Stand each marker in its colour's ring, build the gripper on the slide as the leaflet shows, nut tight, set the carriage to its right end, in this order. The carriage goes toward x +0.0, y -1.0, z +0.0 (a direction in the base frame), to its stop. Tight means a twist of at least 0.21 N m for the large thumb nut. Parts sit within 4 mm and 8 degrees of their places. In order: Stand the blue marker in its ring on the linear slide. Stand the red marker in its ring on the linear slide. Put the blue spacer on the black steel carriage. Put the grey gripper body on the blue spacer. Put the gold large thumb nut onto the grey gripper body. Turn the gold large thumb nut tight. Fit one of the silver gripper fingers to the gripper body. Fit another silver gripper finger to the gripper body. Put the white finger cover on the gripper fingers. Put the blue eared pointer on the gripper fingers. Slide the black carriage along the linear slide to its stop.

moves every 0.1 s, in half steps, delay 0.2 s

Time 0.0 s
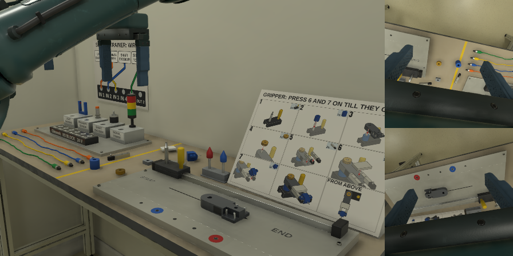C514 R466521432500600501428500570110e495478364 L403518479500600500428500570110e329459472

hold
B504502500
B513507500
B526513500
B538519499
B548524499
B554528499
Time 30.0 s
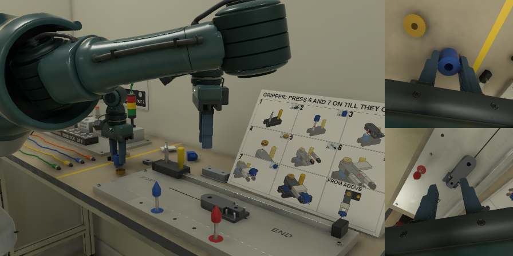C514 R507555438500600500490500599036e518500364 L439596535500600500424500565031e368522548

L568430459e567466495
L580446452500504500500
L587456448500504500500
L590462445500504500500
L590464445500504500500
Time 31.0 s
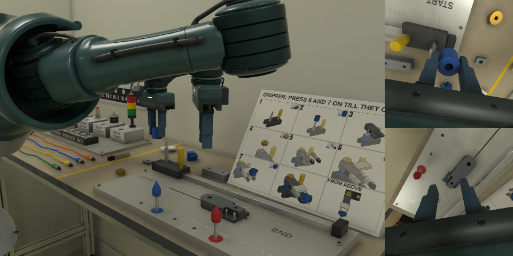C514 R507555438500600500490500599036e518500364 L477569512500600500428500569031e407512535

Le507504496
hold
hold
hold
hold
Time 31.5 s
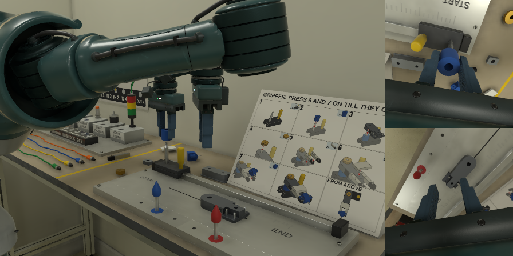C514 R507555438500600500490500599036e518500364 L480570509500600500428500569031e409513534

L498510504
L497518508498500501500
L497522505
L500520503
L500524500
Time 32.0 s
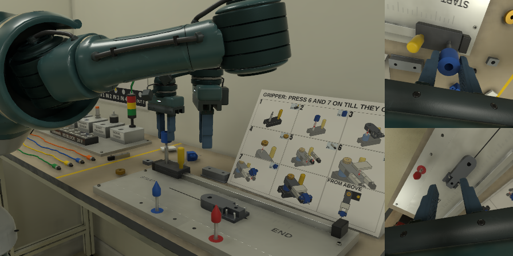C514 R507555438500600500490500599036e518500364 L480574510500600499428500569031e409514534

L500528500
L499528498
L499526498
L500528500
L500530500
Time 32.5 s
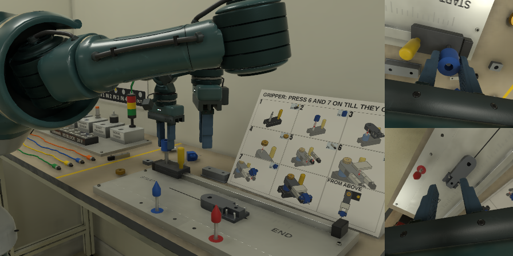C514 R507555438500600500490500599036e518500364 L480580510500600499428500569031e409518534

L500528500
L499526498
L499528498
L499526498
L499516498
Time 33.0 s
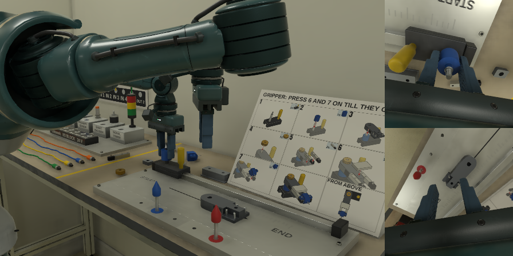C514 R507555438500600500490500599036e518500364 L480587510500600500428500569031e409522533

hold
hold
L499502498500500500515
hold
hold
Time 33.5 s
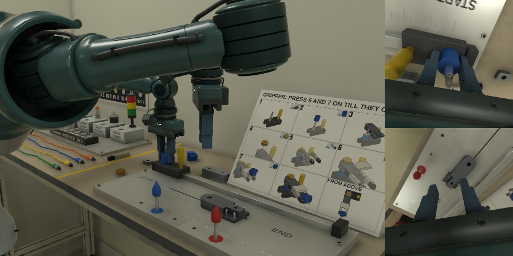C514 R507555438500600500490500599036e518500364 L480589510500600499428500569035e409523533

hold
hold
hold
R507516505500510500528 L501480502e506482500
R512536511500522500500 L501458502
R517556517500540500500 L500442500
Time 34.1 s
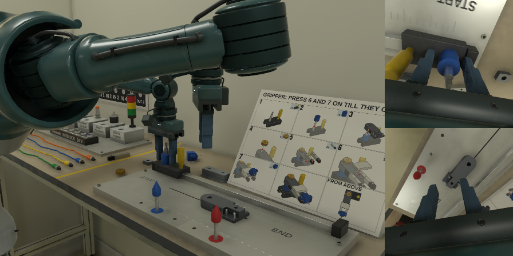C514 R508556439500600500492500600042e518500364 L480588510500600500428500569046e409522533

R521568521500556500500 L497438500
R524572522499566498500 L494440502
R524572522499570498500 L482446507
R521572521500568500500e509514532 L452454515
R520572520500562500500 L426460525
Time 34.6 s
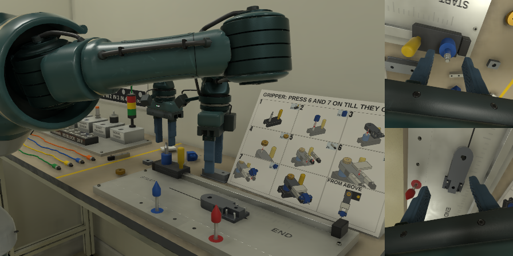C514 R513573444500600499541501591064e520505371 L478573511500600500428500569046e407514535

R515560514502546499500 L406464532e415476542
R507544508502530499500 L400468534
R501522502 L397470534
R500508500 L394472534
R500500500500500500500 L394472534
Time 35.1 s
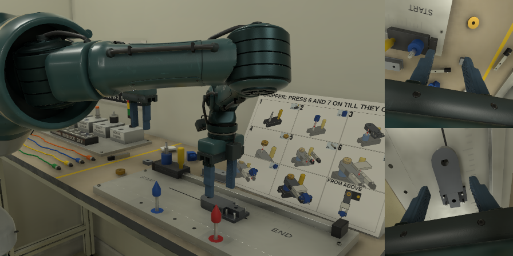C514 R517587447500600500571500570064e522508376 L455564519501600500428501569046e385509545

L395472535
L395472535e392488501
L395472535
L398476533
L406484532
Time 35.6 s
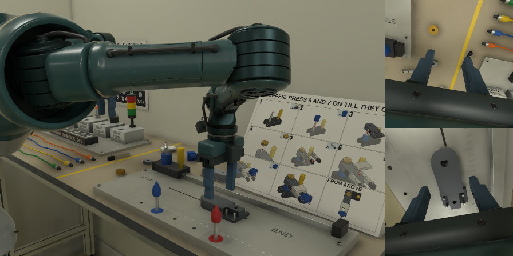C514 R517587447500600500571500570064e522508376 L425555528501600500428501569046e355507547

L427498523500500503500
L452508515
L478508508
L493504504
hold
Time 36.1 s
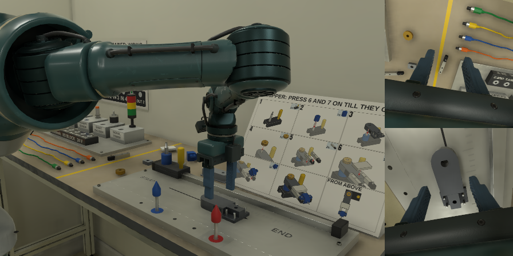C514 R517587447500600500571500570064e522508376 L411555533500600500428500569046e338509543

hold
R501520502
R501538502
R500546500 L500500500
R500540500
R500526500
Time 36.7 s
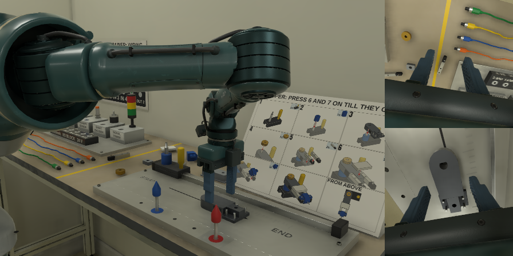C514 R517593447500600500571501570064e522511378 L411555533500600500428500569046e338509543

hold
hold
hold
hold
R500500500500500500460
R500500500500500500460
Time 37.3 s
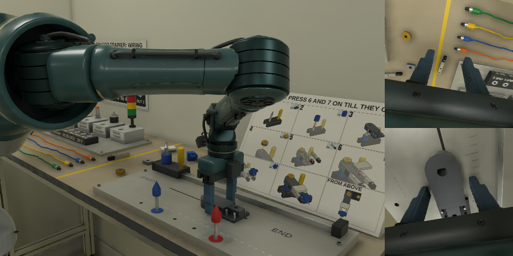C514 R517597447500600500571500570064e522512379 L411555533500600500428500569046e338509543

R500500500500500500460
R500500500500500500460
R500500500500500500460
R500500500500500500490
R500498500500500500490
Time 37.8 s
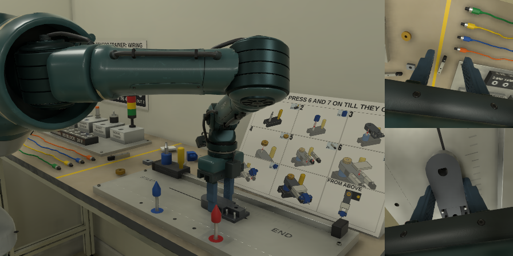C514 R517597447500600500571500570043e522512379 L411555533500600500428500569046e338509543

R498482501500502500490
R497464505500508500500
R487446522502520499500
R473436539499534498500e502468533
R459438559499546498500
R451446572500556500500
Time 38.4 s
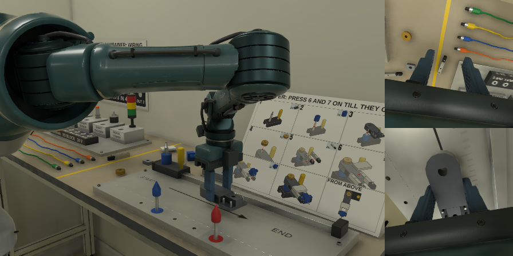C514 R514587451500600500580500560043e523508381 L411555533500600500428500569046e338509543

R448456577500562500500
R446460578500568500500
R446464578500570500500
R448464577500570500500
R448464577500570500500e475474588
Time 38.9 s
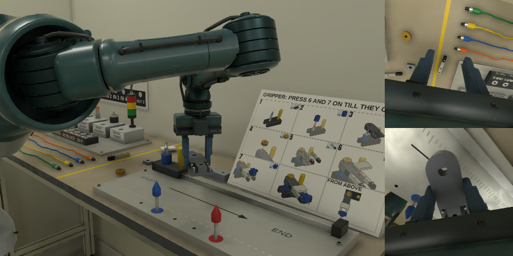C514 R499574473500600500600500501043e522502402 L411555533500600500428500569046e338509543

R446464578500570500500
R445466580500566497500
R446472581500560497500
R451484575500550500500
R456500565501540502500
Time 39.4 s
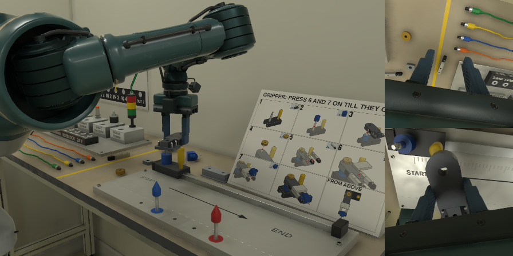C514 R487566492501600499586499449043e513497424 L411555533500600500428500569046e338509543

R470518542500528500500
R484528522502518499500
R495520507
hold
hold
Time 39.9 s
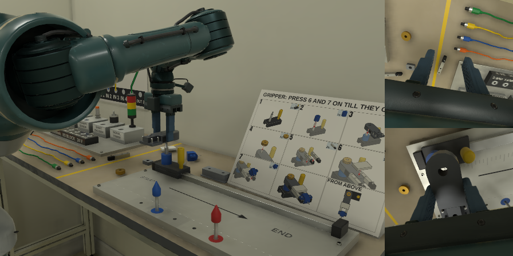C514 R480570502500600500572500430043e508499435 L411555533500600500428500569046e338509543

hold
R487500509501498502500
R476502518501496502500
R476508518
R487514509
R494518502
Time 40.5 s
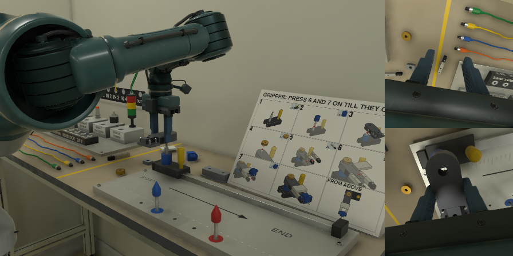C514 R477571504500600501573501432043e506500437 L411555533500600500428500569046e338509543

R500518500501500502500
R500518500
R500522500
R500524500
R500524500
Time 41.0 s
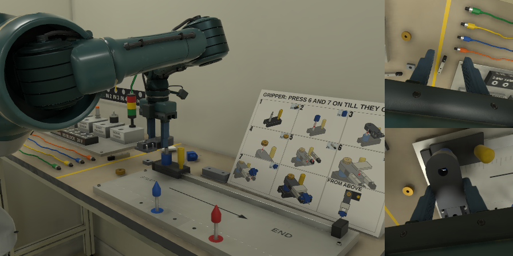C514 R476576505499600501573501432043e506503438 L411555533500600500428500569046e338509543

R499524498
R499520498
R499512498
hold
R499500498
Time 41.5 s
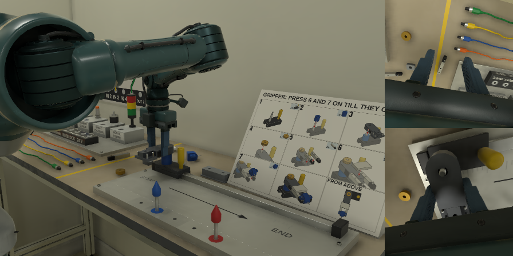C514 R476582505499600502573501432043e506506439 L411555533500600500428500569046e338509543

hold
R499502498500500500511
hold
R500500500
hold
hold
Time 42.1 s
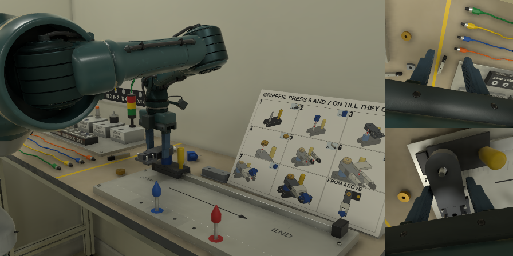C514 R475582505500600502573501432054e505506439 L411555533500600500428500569046e338509543

hold
R500482500 L500500500500500500506
R500464500 L502502499500498500500
R503452497 L512514495500492500500
R506452489e505466485 L526530488500484500500
R516456467 L545550482500470500500
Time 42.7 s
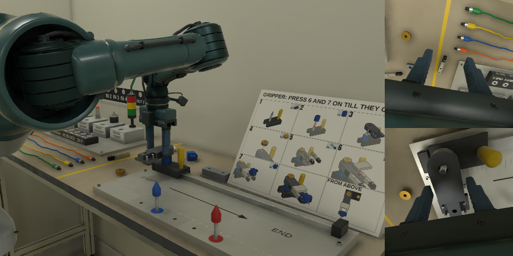C514 R475577505499600502573502432054e506503438 L411556533500600500427500568052e339509544

R528460444 L557564474500454500500
R538466425 L564572471502440499500e573518516
R543470415497500500500 L569574469500432497500e577518513
R545474411 L567576471500430497500
R543474409 L567578471500430497500
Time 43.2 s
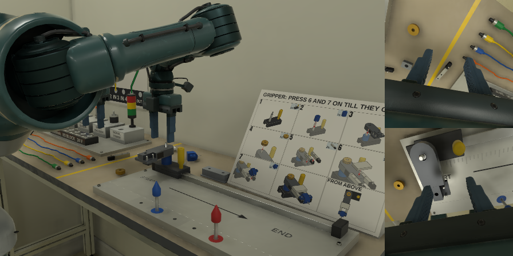C514 R483566490500600502573501432054e514495423 L427573526500600500405500530052e356513548

R543476409 L563576472502436499500
R543476409 L557572474500446500500
R545476408 L541560483499462498500
R545476408 L522544492500478497500
R543476409e499502398 L507522496502490499500
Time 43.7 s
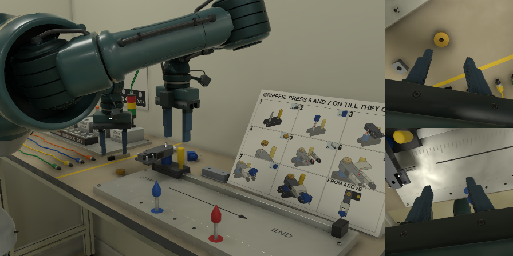C514 R493560468500600501573501432054e520493396 L441590520499600500402499481052e374524547

R543476412497500500500 L502508499
R541480416
R540488421
R530500440
R520508462
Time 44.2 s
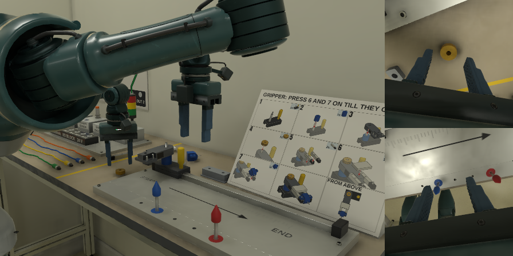C514 R505554443500600501573501432054e518497369 L443595519499600500403500474052e375525547

R508508482
R503504495
hold
hold
L500514500
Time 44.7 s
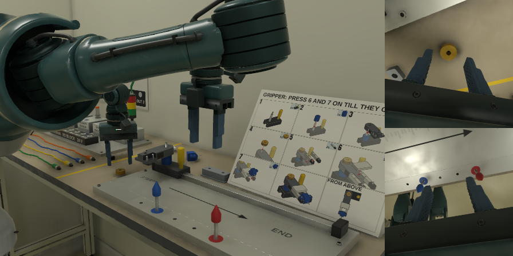C514 R507555438500600500573500432054e517499364 L443595519500600500403500474052e375525547

L502528499e502510499
L500536497499500498500e503510497
L500530500
L500520500
hold
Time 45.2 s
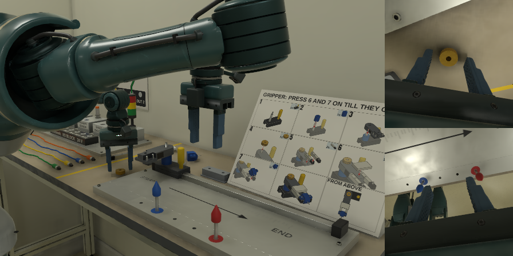C514 R507555438500600500573500432054e517499364 L443601519500600500403500474052e375527546

hold
hold
L500498500500500500460
L500500500500500500460
L500500500500500500460
L500500500500500500461
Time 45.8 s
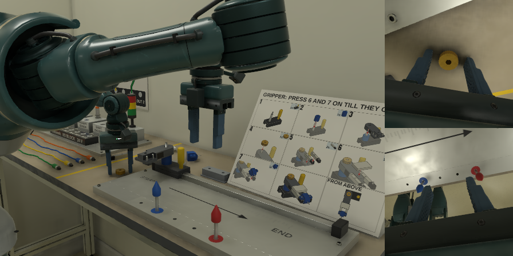C514 R507555438500600500573500432054e517499364 L443602519500600500403500474039e376528546

hold
hold
L500490500
L500472500500498500500
L510450499500494500500
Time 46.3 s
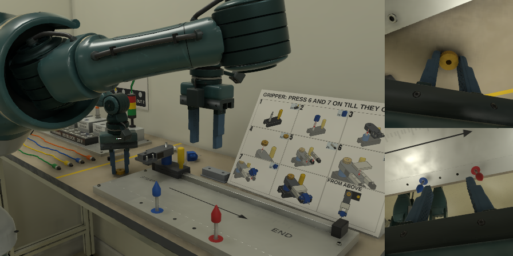C514 R507555438500600500573500432054e517499364 L443601519500600500403500474029e376528546

L527430495500490500500
L548420488500484500500
L565422483501480502500
L576430481501478502500e578464483
L584432480500476500500
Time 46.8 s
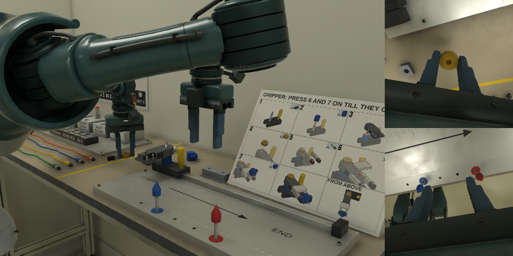C514 R507555438500600500573500432054e517499364 L452584517500600500407500464029e383521545

L584434480502476499500
L584434480500478497500
L576448481502482499500
L565470483500486500500
L546498489500490500500
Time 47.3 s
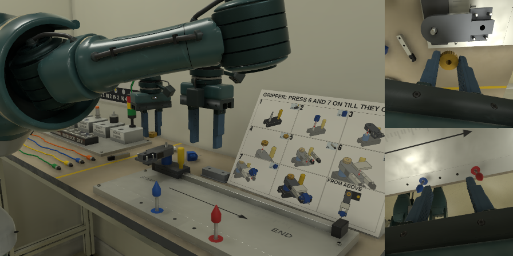C514 R507555438500600500573500432054e517499364 L473567512500600500416500446029e403513538

L526522496
L510528499500496497500
L503516500
hold
hold
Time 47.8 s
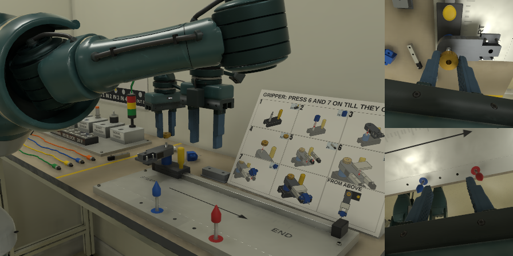C514 R507555438500600500573500432054e517499364 L480570510501600500419501441029e409515534

L500512500500500503500
L501524502
L500528500498500501500
L500524500
L500514500
L500506500
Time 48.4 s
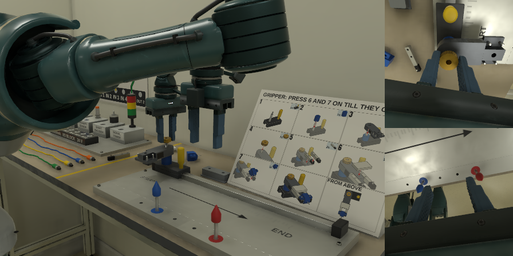C514 R507555438500600500573500432054e517499364 L480575510499600499419499441029e409518534

hold
hold
L499504498498548501500e500496500
L500504500498594501500
L500504500498616501500
L500504500500620503500e502494499
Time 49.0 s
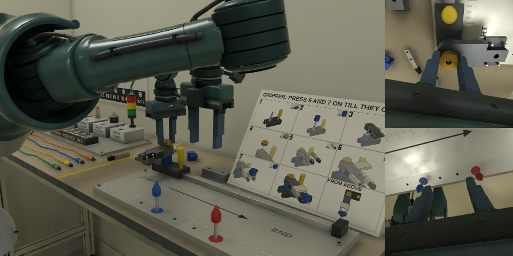C514 R507555438500600500573500432054e517499364 L480576510500600499408499460029e409518534

L500504500500620503500
L500504500500618500500
L500502500500620500500
L500502500498620501500
L502502499498620501500e502498499
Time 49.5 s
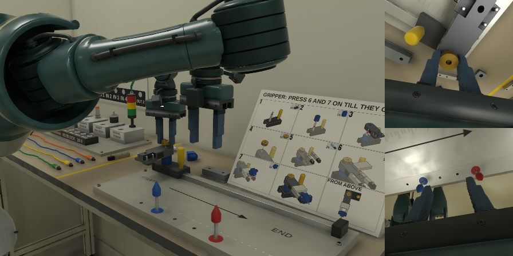C514 R507555438500600500573500432054e517499364 L480576510500600499420500560029e409517534

L502502499500618500500
L502502499500618500500
L502502499500620500500e500500500
L502502499500620500500
L502502499498620501500
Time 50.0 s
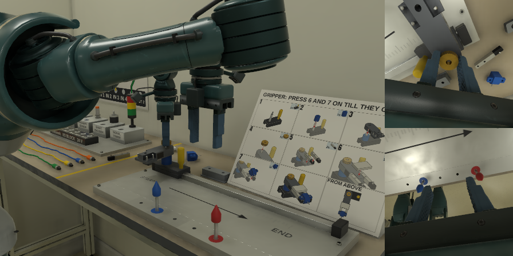C514 R507555438500600500573500432054e517499364 L480576511500600499514501599029e409517534

L502502499498618501500e502498499
L500502497500620500500
L500502497500620500500
L500502497498618501500e502500499
L500502497498618501500
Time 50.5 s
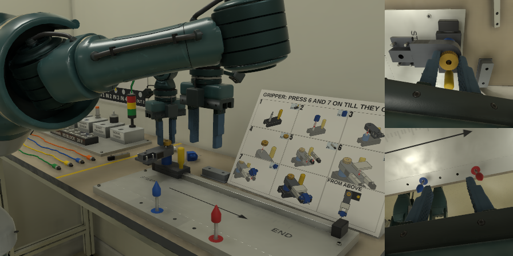C514 R507555438500600500573500432054e517499364 L480576511500600499594500535029e409517534

L500502497498618501500
L499502498498620501500e500498500
L499502498500620503500
L499502498501618502500
L499502498498618501500
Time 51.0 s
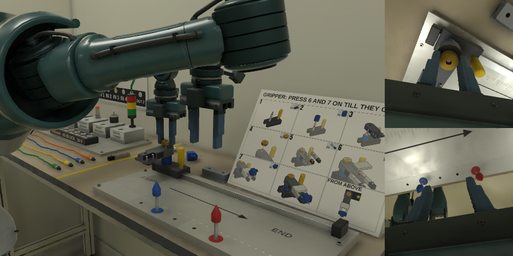C514 R507555438500600500573500432054e517499364 L480576511500600499576499435029e409517534

L499500498498618501500e500494500
L499500498500610500500
L497500500500570500500
L497500500500528500500
hold
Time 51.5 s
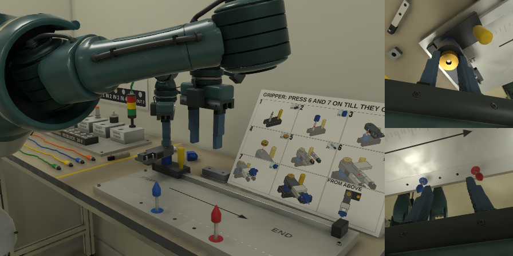C514 R507555438500600500573500432054e517499364 L480576510500600499485499401029e409516534

hold
L497502500501498502511
hold
L499500498500500500500
hold
